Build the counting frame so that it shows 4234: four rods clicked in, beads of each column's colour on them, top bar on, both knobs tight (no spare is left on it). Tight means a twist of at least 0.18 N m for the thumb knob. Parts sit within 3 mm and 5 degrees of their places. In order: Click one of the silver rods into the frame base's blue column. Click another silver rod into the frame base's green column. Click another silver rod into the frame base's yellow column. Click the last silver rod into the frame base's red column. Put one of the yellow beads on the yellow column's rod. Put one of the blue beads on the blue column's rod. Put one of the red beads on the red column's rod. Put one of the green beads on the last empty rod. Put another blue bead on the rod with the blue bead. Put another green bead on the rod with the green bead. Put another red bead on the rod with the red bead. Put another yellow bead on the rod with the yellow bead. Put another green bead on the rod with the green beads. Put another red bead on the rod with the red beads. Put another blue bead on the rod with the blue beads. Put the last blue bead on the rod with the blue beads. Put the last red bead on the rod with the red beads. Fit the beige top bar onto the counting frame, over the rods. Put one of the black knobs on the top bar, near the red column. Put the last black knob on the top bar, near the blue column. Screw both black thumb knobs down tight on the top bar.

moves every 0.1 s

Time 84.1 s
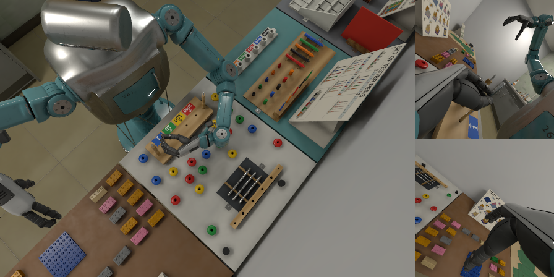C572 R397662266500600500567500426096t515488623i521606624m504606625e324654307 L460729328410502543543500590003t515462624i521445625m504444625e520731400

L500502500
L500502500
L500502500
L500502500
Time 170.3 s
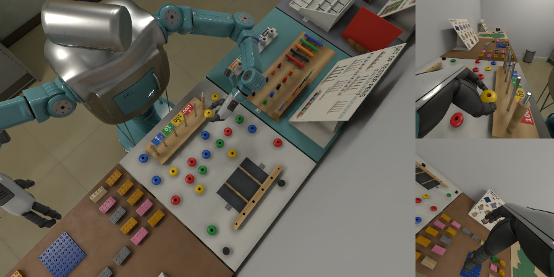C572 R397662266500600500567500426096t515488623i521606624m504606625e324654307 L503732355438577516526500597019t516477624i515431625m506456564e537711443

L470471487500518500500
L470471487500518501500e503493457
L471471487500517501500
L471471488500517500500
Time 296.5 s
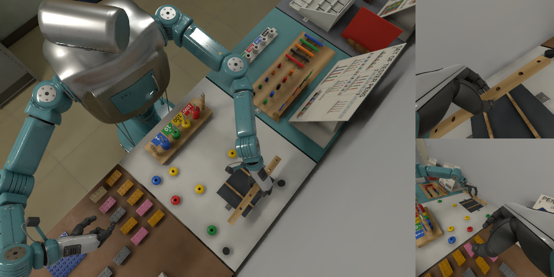C572 R422699252515582555596500473028t515517624i515577626m506543574e352694279 L547740281490598481424505565021t515471624i521435625m504436625e525693379

hold
B496500505
B483498519
B469496536
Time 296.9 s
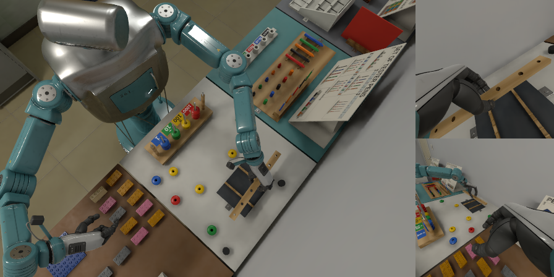C572 R425699256513582556597500477028t515517624i515577626m506543574e353694280 L549741289491598481422505562021t515471624i521435625m504436625e524693384

B459495547
B460495546
B470496535
B486498517
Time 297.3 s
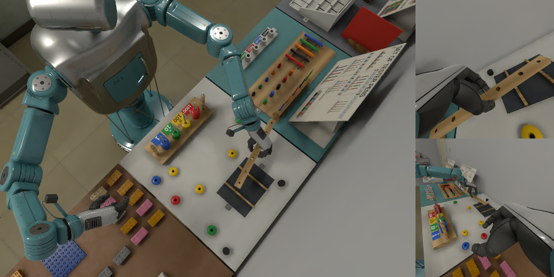C572 R431698271506582557599500489028t515517624i515577626m506543574e358694285 L550740319494598479415506552021t515471624i521435625m504436625e514693411

hold
hold
hold
hold
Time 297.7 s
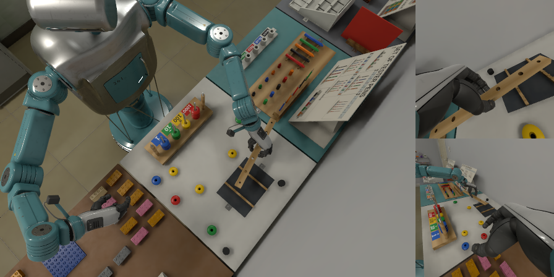C572 R432698270506582557599500489028t515517624i515577626m506543574e358694285 L550740318493598480415505552021t515471624i521435625m504436625e513693412

hold
hold
L494497502
L486493505500501500500
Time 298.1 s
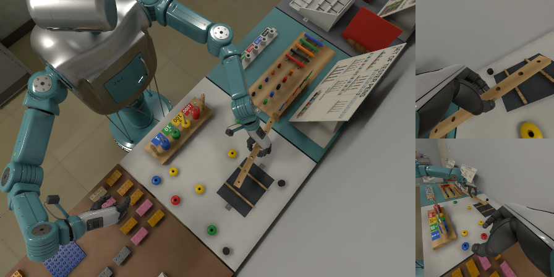C572 R432699270506582557599500489028t515517624i515577626m506543574e358694285 L549740318493598480415505552021t515471624i521435625m504436625e514693412

L478489508500502500500
L471487510500502500500
L463482512500502500500
L457479514500503501500e508488517
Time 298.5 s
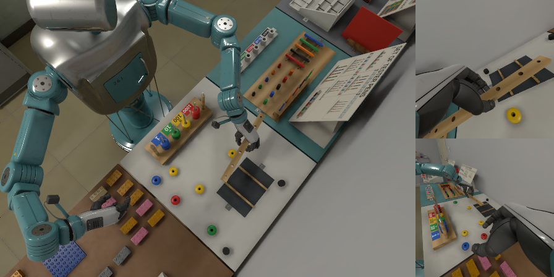C572 R432699270506582557599500489028t515517624i515577626m506543574e358694285 L535733323493598479417506555021t515471624i521435625m504436625e517691419

L454478515500504501500e506486514
L452479516501504501500e504487511
L452478516501503500500e502487506
L452478515501503500500e501487504
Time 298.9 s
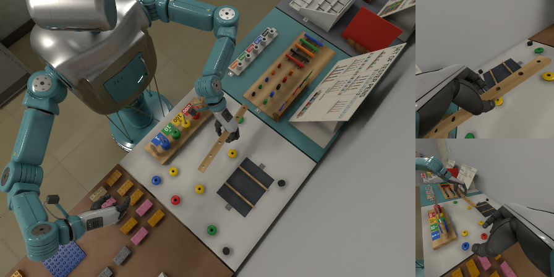C572 R432699270506582557599500489028t515517624i515577626m506543574e358694285 L515724330493598480419506559021t515471624i521435625m504436625e519685425

L452477515501504501500e500487501
L452477515500504501500e499487499
L453478516501503501500t500485496i500511497e497485495
L452478515501503501500e495483492
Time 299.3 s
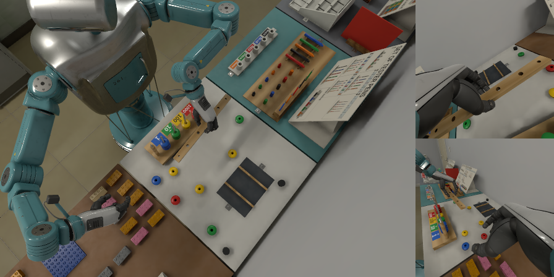C572 R432698270506582557599500489028t515517624i515577626m506543574e358694285 L495715336491598480422506563021t515472624i521436625m504436625e519680424

L452478515501504501500
L454481515501504500500
L462493514
L471506512500502500500
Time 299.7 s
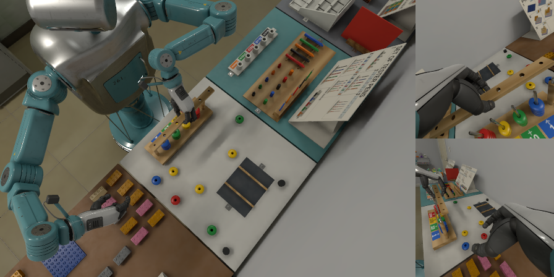C572 R432698270506582557599500489028t515517624i515577626m506543574e358694285 L478710343491598481425506566021t514472624i521436625m504436625e516674420

L481512509500501501500
L490511506
L496507503
Lt502485496
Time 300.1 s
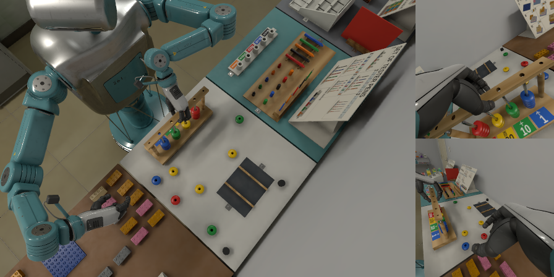C572 R432699270506582557599500489028t515517624i515577626m506543574e358694285 L474714345490598481425505566021t514472624i521436625m504436625e516676418

hold
hold
L500501500
L500502500500499500500
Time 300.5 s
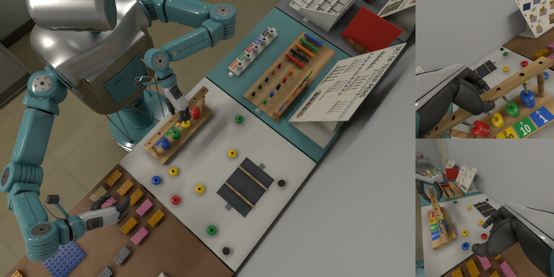C572 R432698270506582557599500489028t515517624i515577626m506543574e358694285 L474714345490598481425505566021t514472624i521436625m504436625e516677418

hold
L500501500
hold
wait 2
L500500500
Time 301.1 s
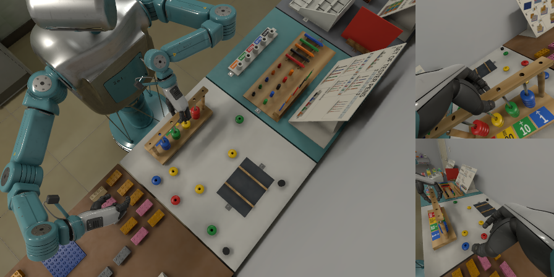C572 R432698270506582557599500489028t515517624i515577626m506543574e358694285 L474715345490598481425505566021t514472624i521436625m504436625e516677418

L500501501500500501500t503484496
L500502501
hold
L500502500
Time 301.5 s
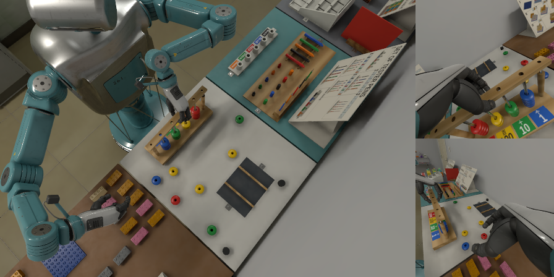C572 R432698270506582557599500489028t515517624i515577626m506543574e358694285 L474715345489598481425505566021t515472624i521436625m504436625e516677418

L500503500
L500503500
L500504500
L500504500500500500500
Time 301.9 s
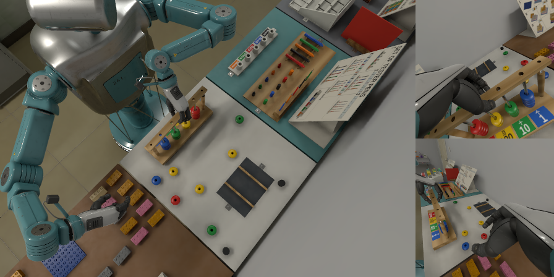C572 R432698270506582557599500489028t515517624i515577626m506543574e358694285 L474716345489597480425505566021t516472624i521436625m504436625e516678418

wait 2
L500503500500501500500
L500502500500502500500
L500501500501502500500
L500501500501502500500e501497502
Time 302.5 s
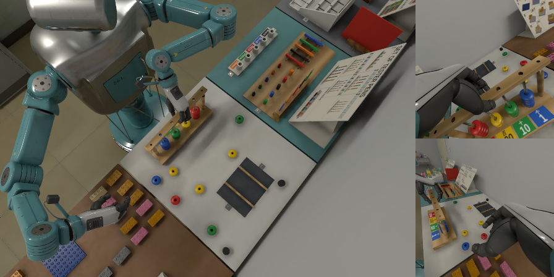C572 R432699270506582557599500489028t515517624i515577626m506543574e358694285 L474716345489597480426505567021t516472624i521436625m504436625e516678419

hold
hold
hold
hold
L500500500500501500500t500484495
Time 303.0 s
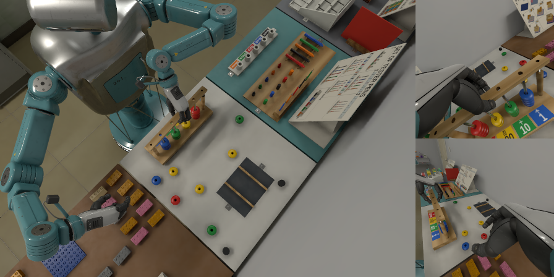C572 R432698270506582557599500489028t515517624i515577626m506543574e358694285 L474716345489597481427505568021t516472624i521436625m504436625e517677419

L500499500500502500500
L500498500500503500500
hold
hold
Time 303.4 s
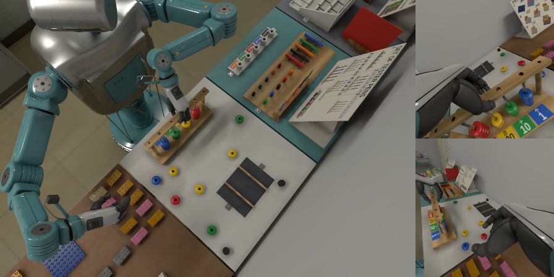C572 R432698270506582557599500489028t515517624i515577626m506543574e358694285 L474715345488598481429505570021t515472624i521436625m504436625e517677420

L500499500500501500500
hold
hold
L500500500499499500500
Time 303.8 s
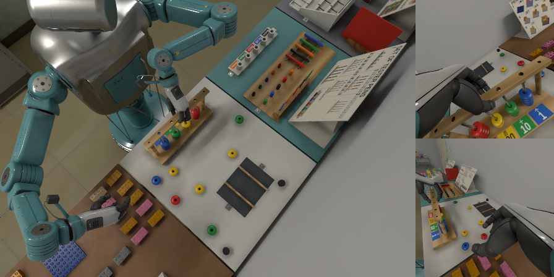C572 R432698270506582557599500489028t515517624i515577626m506543574e358694285 L474715345488598481430505571021t515472624i521436625m504436625e517677420

L500500500499498500500
L500499500500497499500
hold
L500499500500499500500
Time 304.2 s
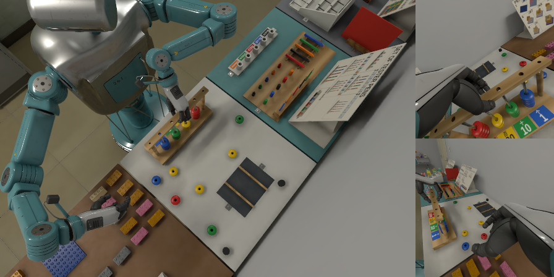C572 R432698270506582557599500489028t515517624i515577626m506543574e358694285 L474715345490597480427506569021t515472624i521436625m504436625e517677419

L500500500
hold
hold
hold
L500501500501499501500
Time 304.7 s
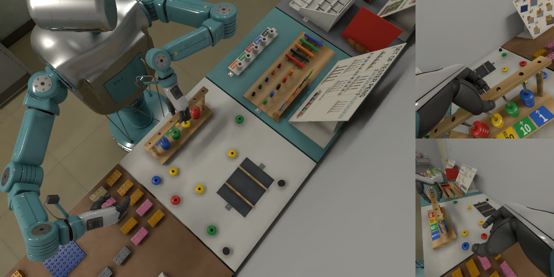C572 R432698270506582557599500489028t515517624i515577626m506543574e358694285 L474715345489597480427506568021t515472624i521436625m504436625e517677419

L500502500
L500502500500500500500
L500502500
L500502500
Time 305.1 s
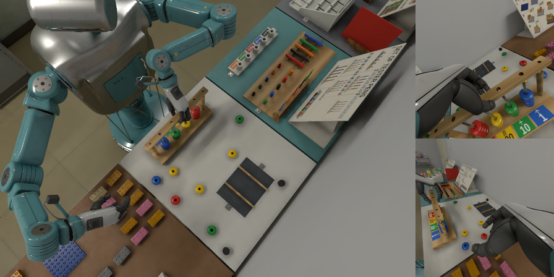C572 R432698270506582557599500489028t515517624i515577626m506543574e358694285 L474716345489597481427505568021t515472624i521436625m504436625e517677419

L500503500
L500503500
L500502500
hold
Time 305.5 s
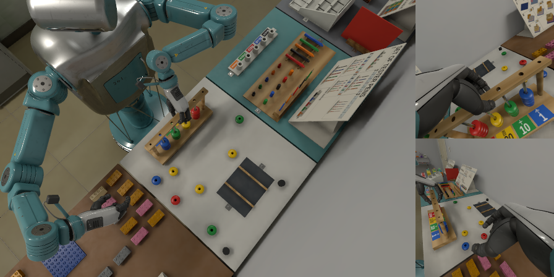C572 R432698270506582557599500489028t515517624i515577626m506543574e358694285 L474717345489597481427505568021t515472624i521436625m504436625e517678419

hold
L500502500
L500504501
L500506501499500499500
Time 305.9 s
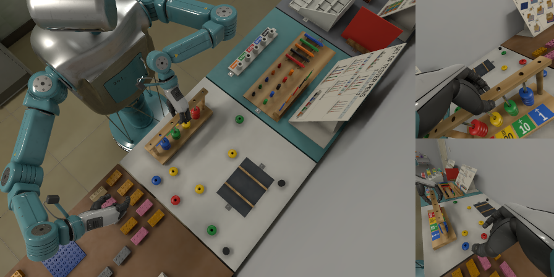C572 R432698270506582557599500489028t515517624i515577626m506543574e358694285 L474718345489597480427505568021t515472624i521436625m504436625e517679419

L500508500
L500508500500500500500
L500507500
hold
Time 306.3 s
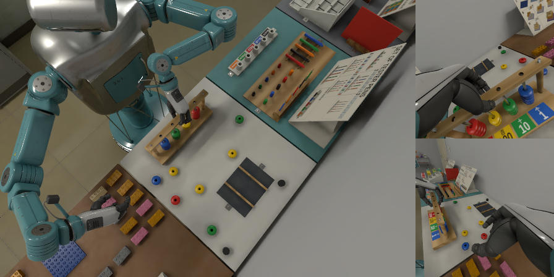C572 R432698270506582557599500489028t515517624i515577626m506543574e358694285 L474721345489597480427506568021t515472624i521436625m504436625e517681419

L500501500
hold
hold
Lt500492498i500505498m500503499
L500499500t500501500i500501500m500501500
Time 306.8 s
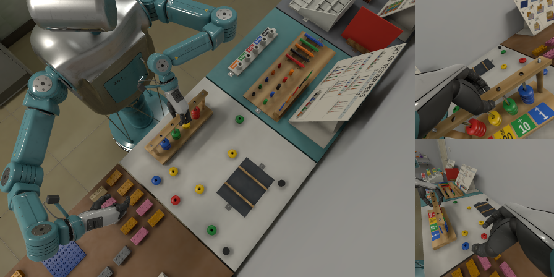C572 R432698270506582557599500489028t515517624i515577626m506543574e358694285 L474721345489597480427506568021t515472624i521436625m504436625e517681419

Li500499500m500499500
Lt500501500i500498500m500498500
L500499500t500501500i500498500m500497500
L500498500t500502500i500497500m500497500
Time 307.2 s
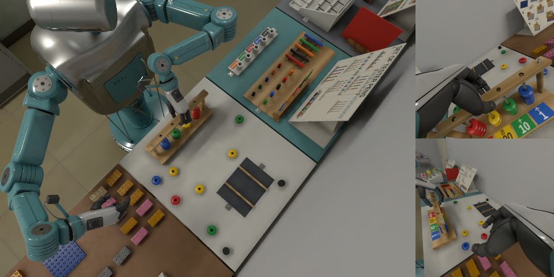C572 R432698270506582557599500489028t515517624i515577626m506543574e358694285 L474721345489597480427506568026t515475624i521434625m504433625e517681419

L500493500t500506500i500493500m500493500
L500488500t500505500
L503479503500501500500
L509474507500502501500e505485517
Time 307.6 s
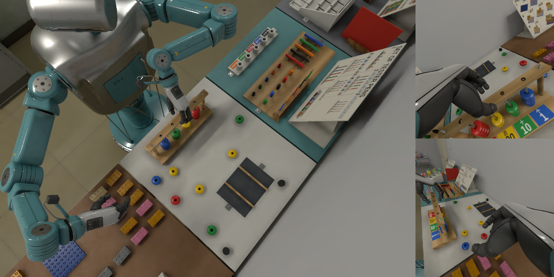C572 R432699270506582557599500489028t515517624i515577626m506543574e358694285 L475714346489597480428506569037t515479624i521427625m504427625e517678420

L523477516499505504500
L534484524498508505500
L541490530497509506500
L543492531497510506500
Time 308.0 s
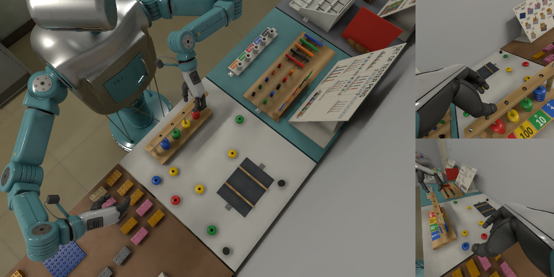C572 R432699270506582557599500489028t515517624i515577626m506543574e358694285 L489707356480596479435503576038t515480624i521427625m504427625e523679441

L543493531498510507500
L543494531498510507500
L543494531498510506500
L544494531497510506500e490506544
